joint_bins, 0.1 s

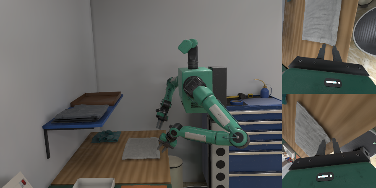R joints 49 74 -102 143 18 -48 132, 315 -219 84, 35 35 -87, -57 -65 -50, 24. L joints -42 37 0 142 -144 54 108, 305 237 78, 49 -41 -77, -84 1 -54, 24. Torso joints 685. Base. Camera 307 1869 753, 7 -98 -18, -100 -6 -5

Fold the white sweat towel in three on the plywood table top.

130 129 127 125 134 135 120 56 128 128 128 128 128 128 128 56 128 128 128 128
